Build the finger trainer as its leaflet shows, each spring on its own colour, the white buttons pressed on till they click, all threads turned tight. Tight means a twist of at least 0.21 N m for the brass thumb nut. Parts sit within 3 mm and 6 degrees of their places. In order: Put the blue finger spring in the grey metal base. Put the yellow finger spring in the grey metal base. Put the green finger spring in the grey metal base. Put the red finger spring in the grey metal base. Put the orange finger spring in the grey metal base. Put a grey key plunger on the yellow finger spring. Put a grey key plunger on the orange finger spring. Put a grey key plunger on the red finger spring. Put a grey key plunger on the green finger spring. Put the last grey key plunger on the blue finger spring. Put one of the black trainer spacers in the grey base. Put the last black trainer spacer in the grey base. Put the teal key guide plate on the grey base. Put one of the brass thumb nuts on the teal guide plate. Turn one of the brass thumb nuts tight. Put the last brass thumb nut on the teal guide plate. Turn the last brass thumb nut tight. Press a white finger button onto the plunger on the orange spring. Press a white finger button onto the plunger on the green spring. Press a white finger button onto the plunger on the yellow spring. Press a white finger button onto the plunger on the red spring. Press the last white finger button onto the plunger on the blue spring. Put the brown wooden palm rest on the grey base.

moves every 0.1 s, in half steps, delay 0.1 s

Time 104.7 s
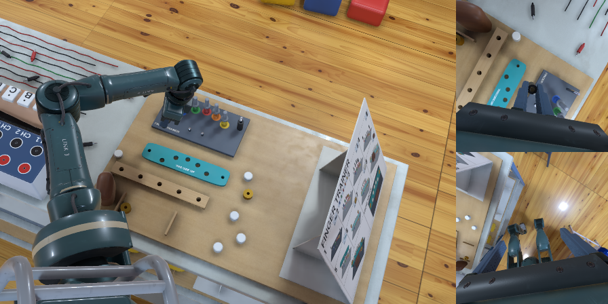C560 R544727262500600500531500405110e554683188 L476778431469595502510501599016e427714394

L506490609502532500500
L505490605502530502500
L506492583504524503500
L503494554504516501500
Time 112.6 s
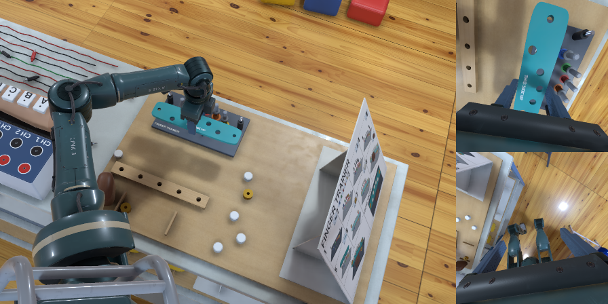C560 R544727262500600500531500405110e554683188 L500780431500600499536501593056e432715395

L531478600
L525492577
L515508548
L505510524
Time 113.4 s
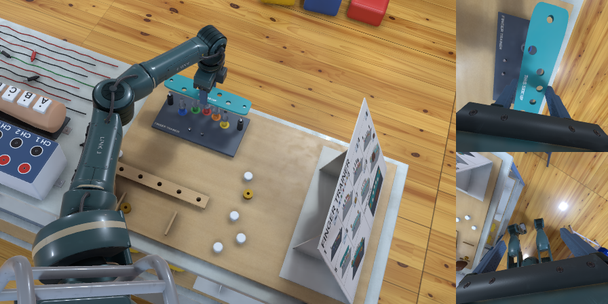C560 R544727262500600500531500405110e554683188 L506777452500600500536500593056e454716397

L495502485
L491506476
L492510480
L497514493
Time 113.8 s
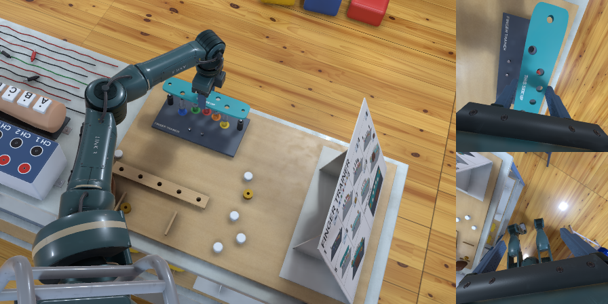C560 R544727262500600500531500405110e554683188 L505778448500600500536500593056e451716397

L500516498
L500514500500502500500
L500512500
L500514500
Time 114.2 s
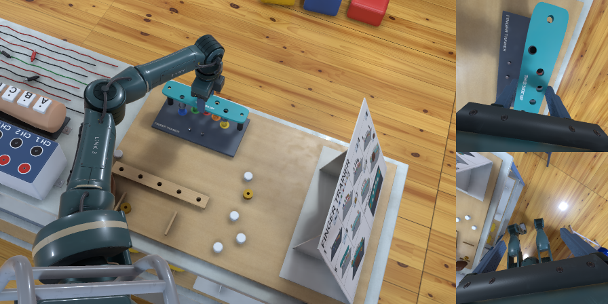C560 R544727262500600500531500405110e554683188 L505781448500600500537500593056e450716397

L500516500
L500516500
L500518500
L500524500
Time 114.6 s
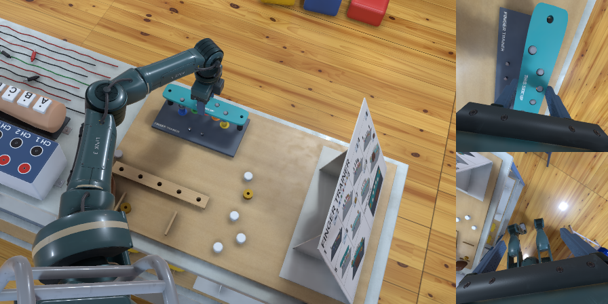C560 R544727262500600500531500405110e554683188 L505785448501600500537500593056e450717397

L498526500
L500524500
L500522498500500502490
L500522498500500502490
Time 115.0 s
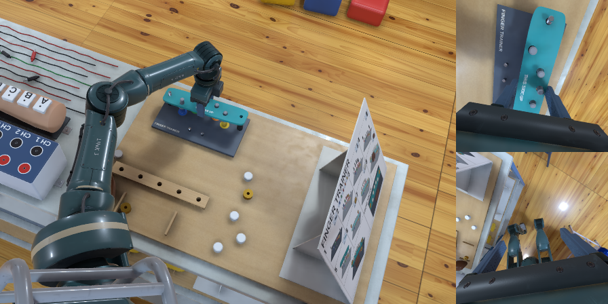C560 R544727261500600501531500405110e554683188 L505787448501600501537499593055e451718397

L500522498498500502490
hold
hold
hold
L500508498
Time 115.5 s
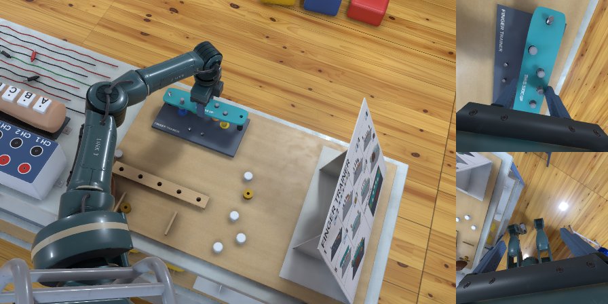C560 R544727261500600501531500405110e554683188 L505787448501600501537499593056e451718397

L500490500
L502470500500500502500
L503452505
L505456513
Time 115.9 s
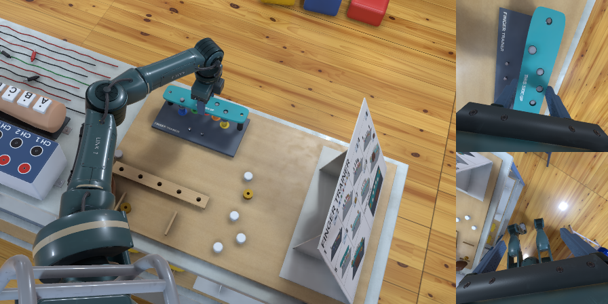C560 R544727262500600500531500405110e554683188 L505783448500600500537500593056e450717397

L510466522
L507482518
L503492507
hold
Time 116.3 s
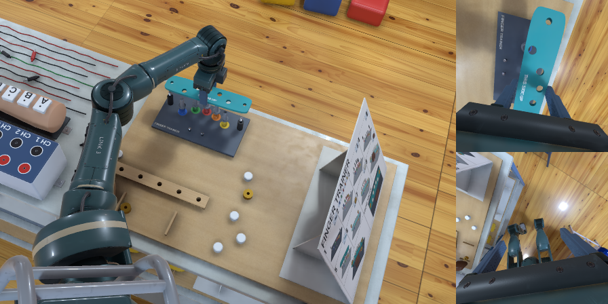C560 R544727262500600500531500405110e554683188 L506777451500600500537500593056e454716397

hold
L495508487504498509500
L491516476507498516500
L493518482504500511500
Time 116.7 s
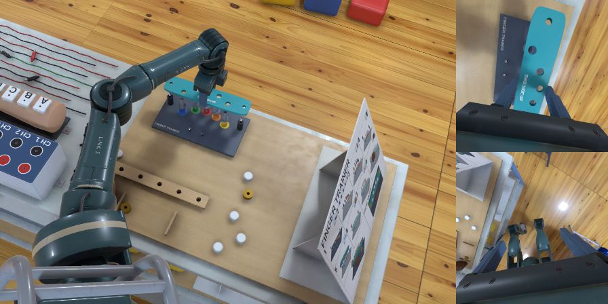C560 R544727262500600500531500405110e554683188 L506778449496600502536500593056e453716397

L497518493501500504500
L500518498
L500516500
L500512500
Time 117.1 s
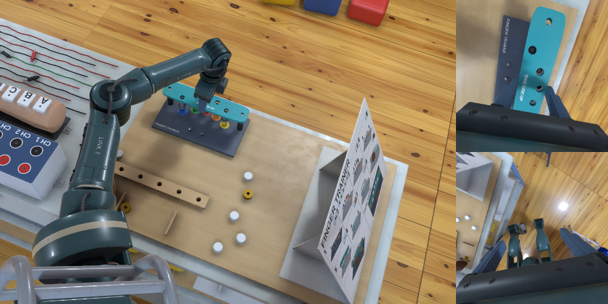C560 R544727262500600500531500405110e554683188 L505782448492600503536500593056e453717397

L500508500
hold
hold
hold
L500506500
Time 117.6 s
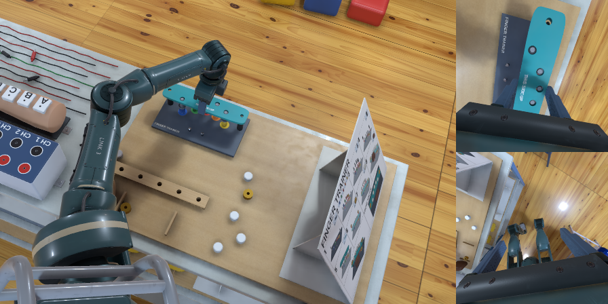C560 R544727262500600500531500405110e554683188 L505784448492600503536500593056e453717397

L500512500
L500518500
L498520500
L498520500
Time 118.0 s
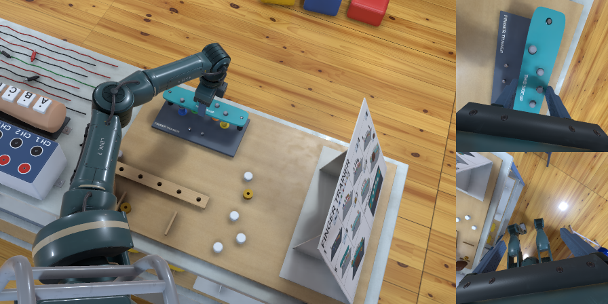C560 R544727262500600500531500405110e554683188 L505787448492600503536500593056e453718397

L500518500
hold
L500502500
hold
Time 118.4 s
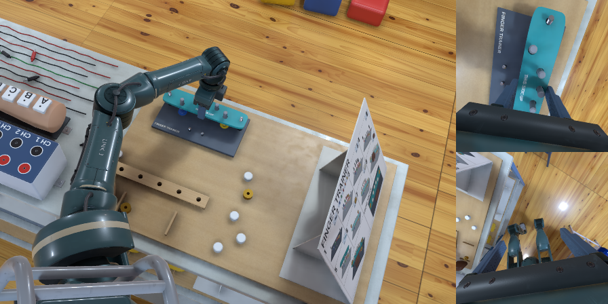C560 R544727262500600500531500405110e554683188 L505790448492600503536500593056e454719397

hold
L500504500498500500511
hold
L500502500500500500500
L500500500
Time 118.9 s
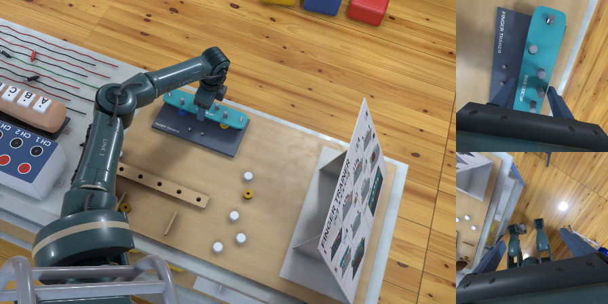C560 R544727262500600500531500405110e554683188 L505790448492600503536500593067e455719397

L500490500500496500500
L500474500500492500500
L502448498500484498475
L503424495500472498500
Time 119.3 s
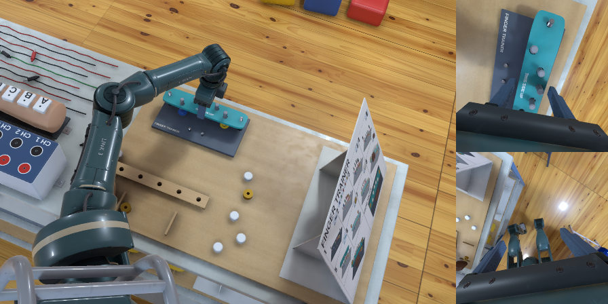C560 R544727262500600500531500405110e554683188 L505786448492600503532500595066e454719397

L513430474500458498500
L531468439499444496500
L539504416499438496500
L543524411499440496500e491498502
